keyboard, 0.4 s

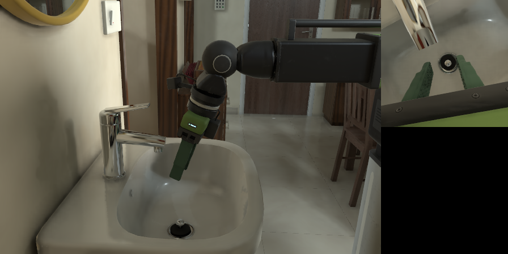R -22 347 716, -32 95 8, 25 0 97, 44. Camera 1340, 0 33 94, 100 0 0

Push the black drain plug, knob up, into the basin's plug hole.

> r22 l1
